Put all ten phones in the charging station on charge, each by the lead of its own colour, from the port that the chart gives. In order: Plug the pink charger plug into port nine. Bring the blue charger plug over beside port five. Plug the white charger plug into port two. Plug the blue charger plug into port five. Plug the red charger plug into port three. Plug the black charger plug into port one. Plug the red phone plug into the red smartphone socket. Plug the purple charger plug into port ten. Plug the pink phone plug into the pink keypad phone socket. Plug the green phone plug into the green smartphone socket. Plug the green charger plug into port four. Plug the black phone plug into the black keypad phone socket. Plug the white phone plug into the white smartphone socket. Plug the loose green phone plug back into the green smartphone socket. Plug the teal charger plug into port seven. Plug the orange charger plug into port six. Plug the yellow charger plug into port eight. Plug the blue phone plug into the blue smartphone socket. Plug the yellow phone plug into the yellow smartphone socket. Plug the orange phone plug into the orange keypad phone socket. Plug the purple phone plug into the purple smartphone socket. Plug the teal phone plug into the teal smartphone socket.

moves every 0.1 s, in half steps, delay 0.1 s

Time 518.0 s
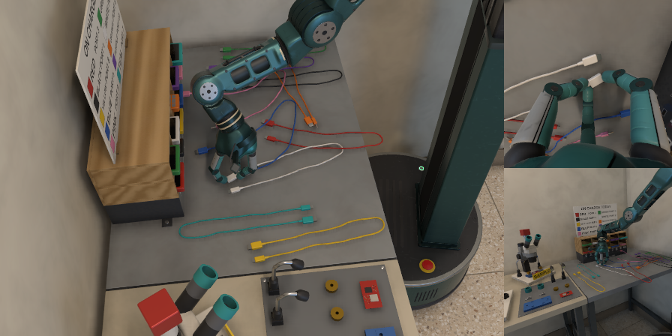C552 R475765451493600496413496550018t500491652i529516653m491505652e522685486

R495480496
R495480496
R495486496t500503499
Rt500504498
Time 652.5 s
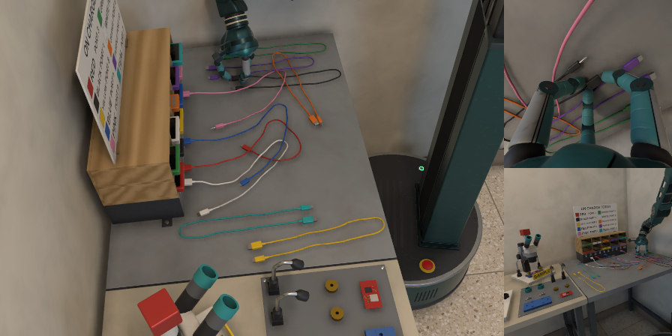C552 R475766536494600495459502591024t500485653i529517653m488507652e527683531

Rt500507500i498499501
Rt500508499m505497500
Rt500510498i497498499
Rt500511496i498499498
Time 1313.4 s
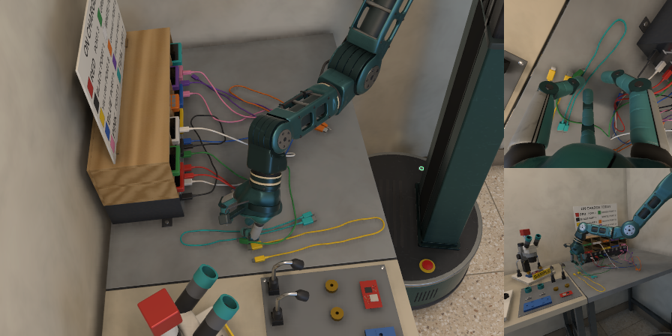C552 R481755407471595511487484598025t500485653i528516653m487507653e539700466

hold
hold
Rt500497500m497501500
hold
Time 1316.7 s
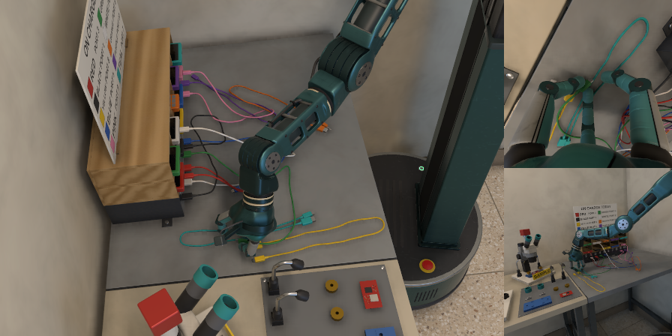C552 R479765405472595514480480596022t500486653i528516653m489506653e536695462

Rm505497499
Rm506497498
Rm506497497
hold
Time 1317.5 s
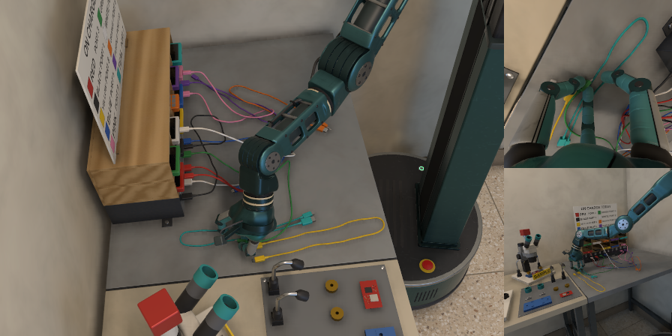C552 R479765405471595514480480596021t500486654i528516653m492505652e536695462

hold
R500498500m500500501
R500492500
R500486500m502499501
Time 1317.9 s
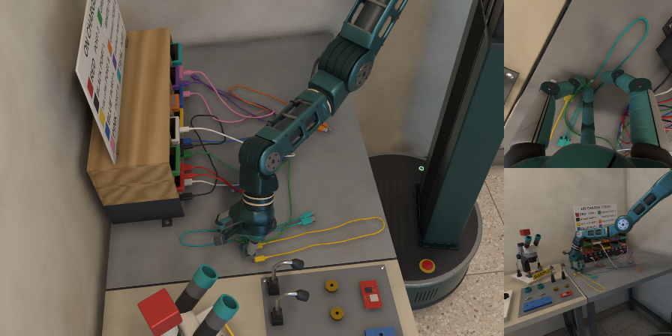C552 R479765405472595514480480596022t500486653i528516653m490506653e536695462

R500482500
R500478500m504498499
R500474500m504498497
R500472500m502499498
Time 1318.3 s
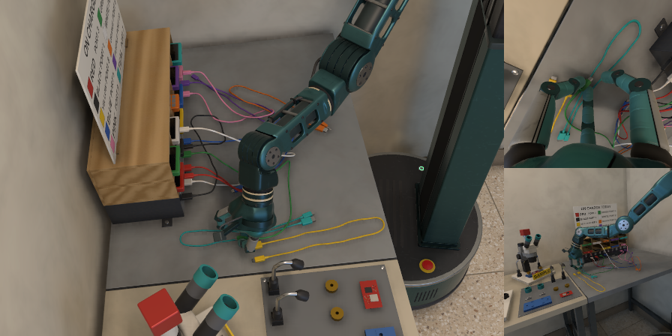C552 R479760405471595514480480596021t500486654i528516653m492505653e536696463

R499472502m499500499
R499482502
hold
hold
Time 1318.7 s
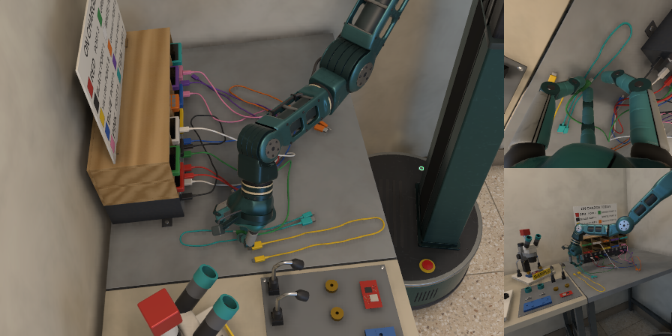C552 R479756405471595514481480596022t500486654i528516653m490506653e537696463

Rm502499500
Rm503498499
hold
Rm504498498
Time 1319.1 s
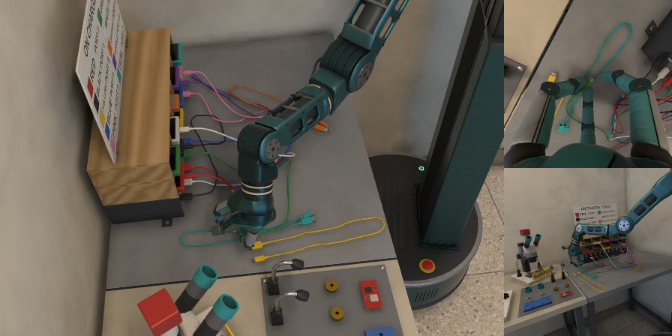C552 R479756405471595514481480596021t500486654i528516653m491505653e536696463

hold
hold
R522496519500496500500
R543494539500490500500
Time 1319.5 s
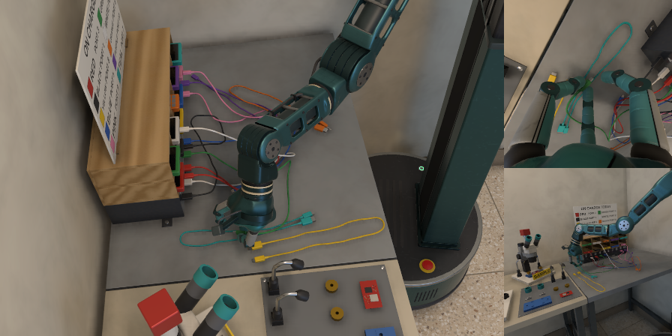C552 R481756406471595514480480596021t500486654i528516653m492505653e538698465

R554494551500486500500
R552492552500486500500
R552494550501488498500
R550496550501488498500
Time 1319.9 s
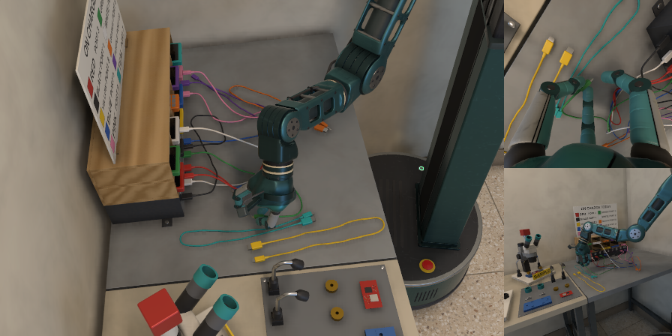C552 R492755417470595510470481594021t500486654i528516653m492505653e547710475

R549502553500486500500
R548510557502482501500
R548512559502482499500
R542512556501484498500
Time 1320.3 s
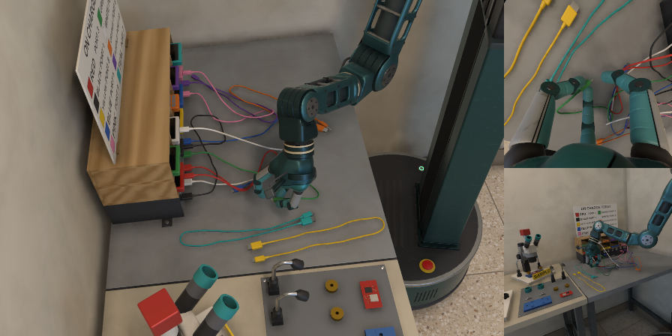C552 R502756428469595506459481589021t500486654i528516653m492505653e556717486

R519518536501490498500
R492524514
R476526504
R473524501
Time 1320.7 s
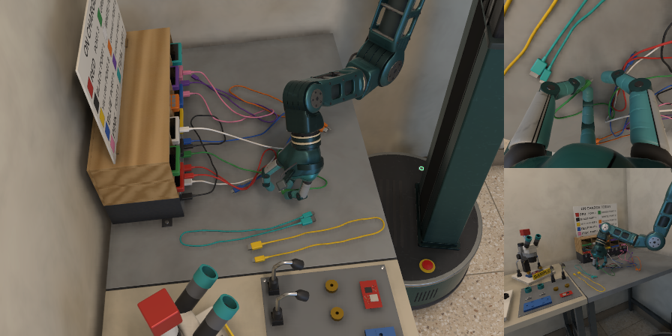C552 R503760433469595505455481587021t500486654i528516653m492505653e558719490

R475518499
R478512498
R478510496
R479512494
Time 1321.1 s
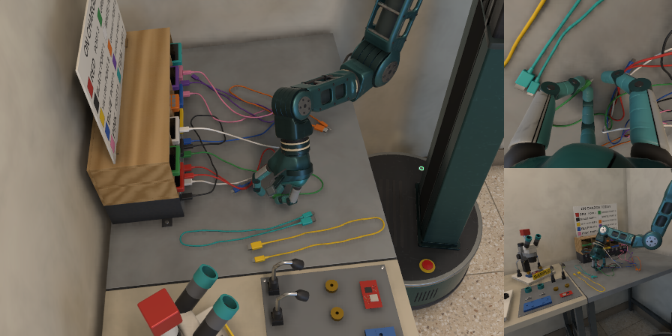C552 R498764433470595505455481587021t500486654i528516653m492505652e555718489

R483510493
R489508495
hold
hold
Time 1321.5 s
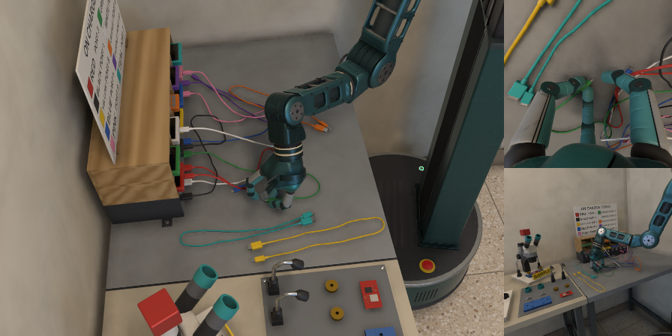C552 R495765432470595505455481587021t500486654i528516653m492505652e553717487

Rm499501500
Rm498501500
hold
hold
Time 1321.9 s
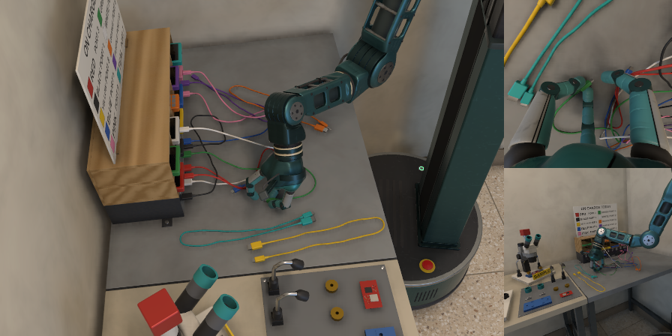C552 R495765432470595505455481587022t500486653i528516653m489506653e553717488

Rm501499499
Rm503498499
Rm505497499
Rm505497499
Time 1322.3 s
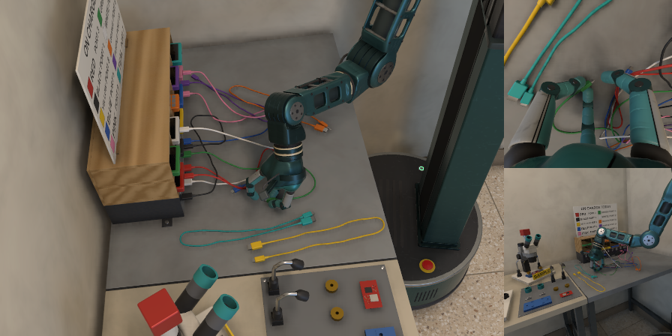C552 R495765432469595505455481587021t500486653i528516653m491505653e553717488

Rt500494499m505497499
Rm505497498
Rt500494499
Rt500494498m500500498
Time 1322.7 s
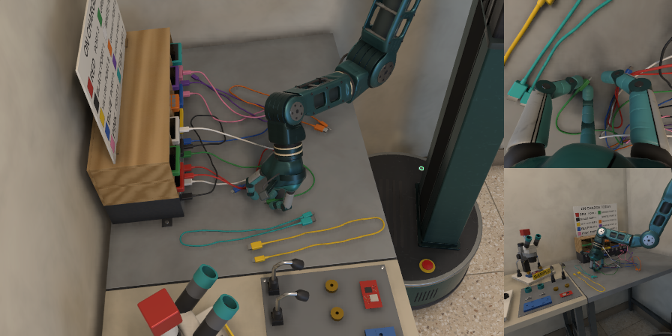C552 R495765432469595505455481587022t500481652i528516653m495503652e553717488

Rt500494498m495503500
Rt500492500m496502501
Rt500498502
Rt500501502
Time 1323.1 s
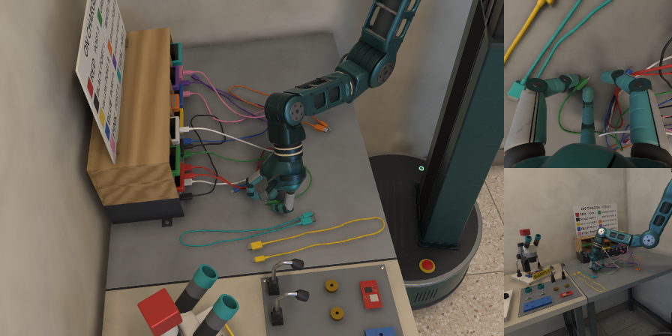C552 R495765432469595505455481587029t500474651i528516653m491505652e553717488

R500502500t500504503
Rt500505502
Rt500504502
Rt500501501
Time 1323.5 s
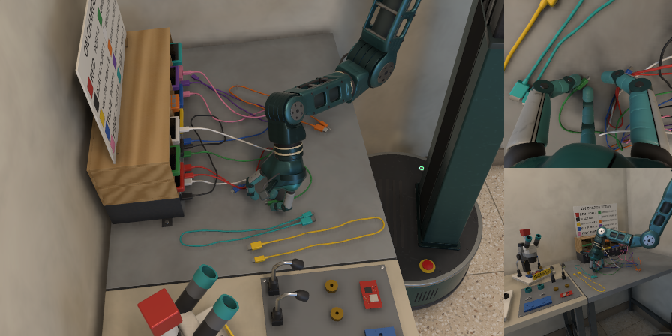C552 R495765431469595505455481587025t500480654i528516653m491505652e553717487

Rt500497499
Rt500494499
R499502498t500494498
R500500494t500494498
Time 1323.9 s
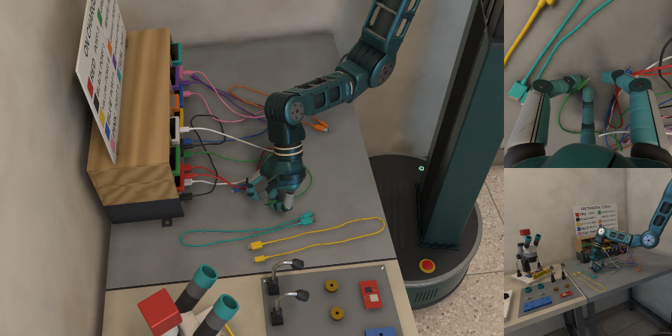C552 R495765431470595505455481587028t500476652i528516653m491505652e553717487

R501500490t500493499
R501498490t500497501
R501488496t500502502
R500478500t500504502
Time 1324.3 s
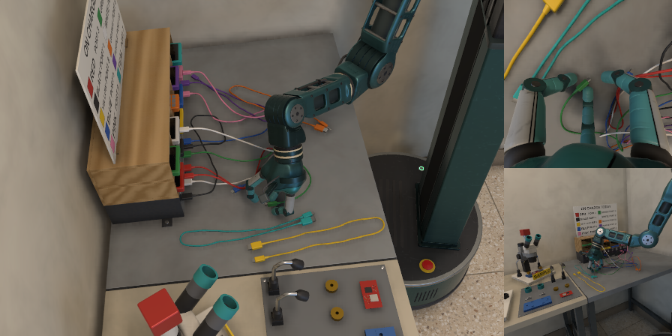C552 R495764430470595505455481587030t500472652i528516653m491505652e553716486

R499472502
R499472502t500502500
R500482500
hold
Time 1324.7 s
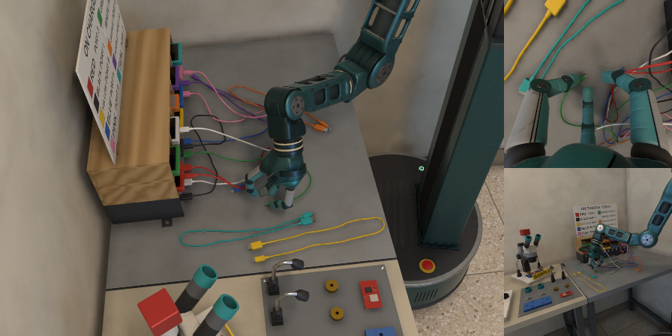C552 R495759430469595505455481587028t500476653i528516653m491505652e552716486

hold
R502500501500498500500
R511496505498492493500
R520492512496486484500
R525488515493484479500
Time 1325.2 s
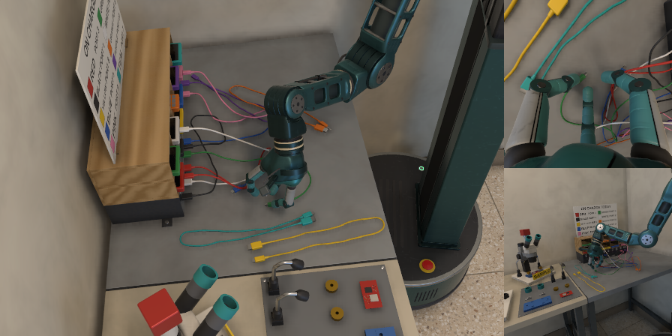C552 R497759431472596503451483586027t500476653i528516653m491505652e552716487

R523490513493486479500
R514494508497492487500
R505498504
hold
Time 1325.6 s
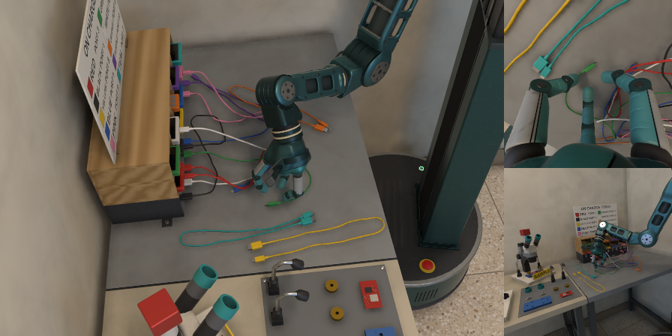C552 R501757433484599498443492582027t500476653i528516653m491505652e550716488

hold
hold
hold
hold
hold
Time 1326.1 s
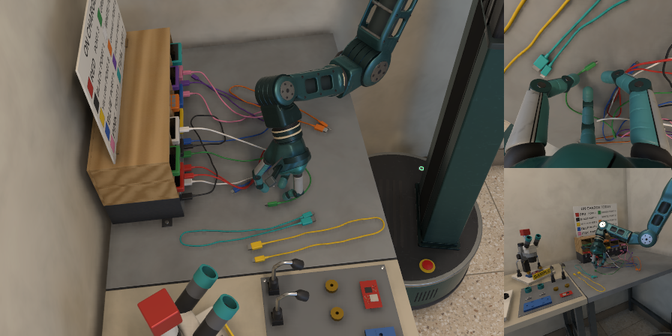C552 R501757433484599498443492582027t500476653i528516653m491505652e550716488

hold
R506510493500498492500
R512518487502496486500
R515524483503494482500
R515522485500494484500
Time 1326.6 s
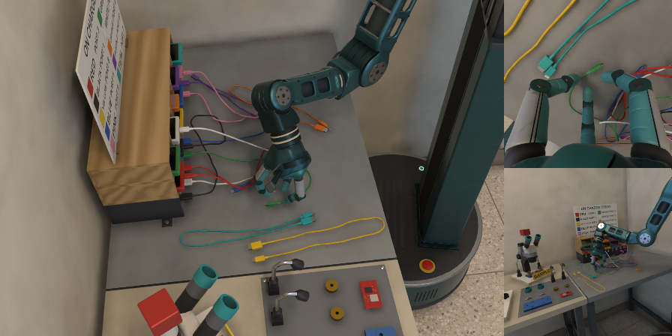C552 R504761430494600500440497580027t500476653i528516653m491505652e548714486

R509516490501496490500
R502512499
R500510500
R499508502
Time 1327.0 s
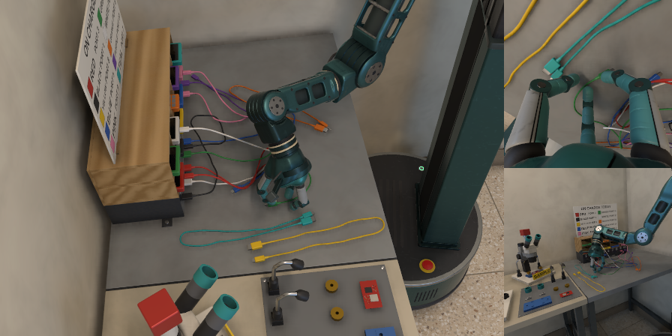C552 R504763430497600500439498579027t500476653i528516653m491505652e547713485

R501504504
R500502508i502501500
R499502510
R499504510i503502500
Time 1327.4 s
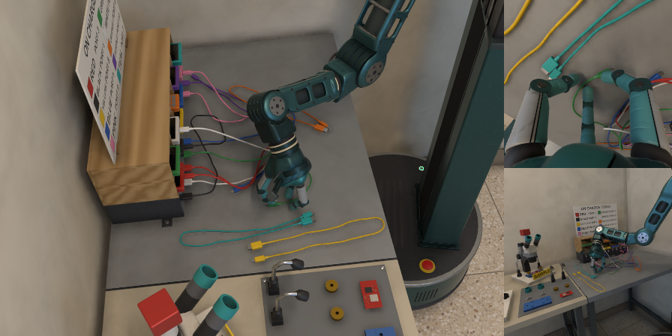C552 R504764431496600500439498579028t500476653i528516652m491505652e547714485

R499504510
R499506510
R500508508i502501501
R500510508
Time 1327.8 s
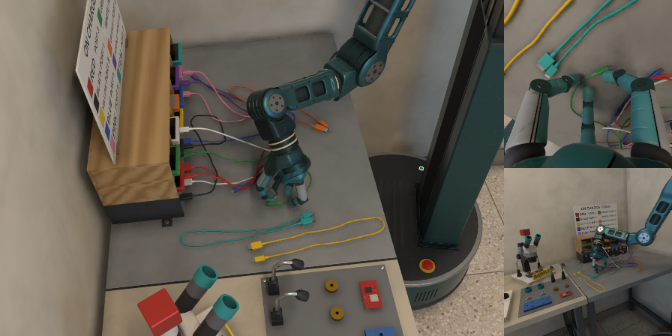C552 R504764433496600499439498579028t500476653i529517651m491505652e548714486

Ri500500502
Ri500500502
R500508500i500500502
hold
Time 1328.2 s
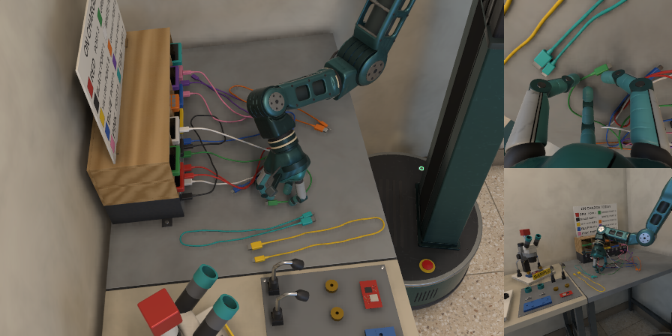C552 R504764434495600499439498579027t500476653i528516652m491505652e548715487

hold
hold
hold
hold
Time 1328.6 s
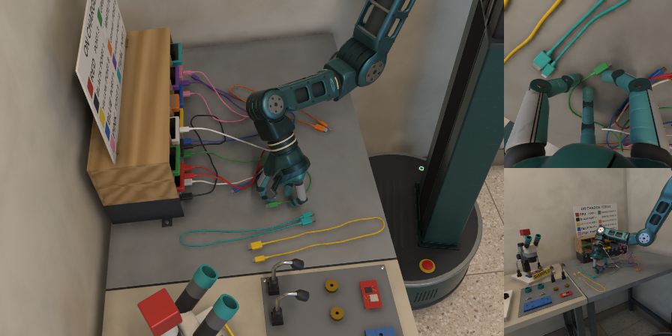C552 R504765433496600500439498579028t500476653i529517653m491505652e548715487

hold
hold
hold
R500496500
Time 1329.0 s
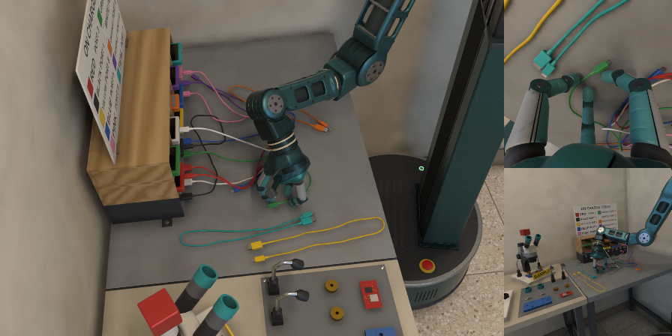C552 R504765433497600500439498579028t500476653i529517653m491505652e548715487

R500490500
R500486500
R500484500
hold
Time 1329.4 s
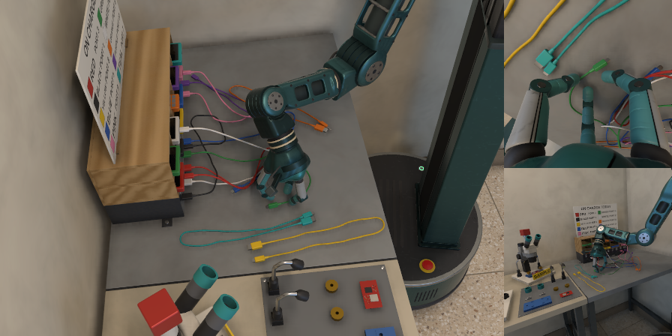C552 R504763433496600500439498579028t500476653i529517653m491505652e547714487

R500496500
hold
hold
R490486506498500514500
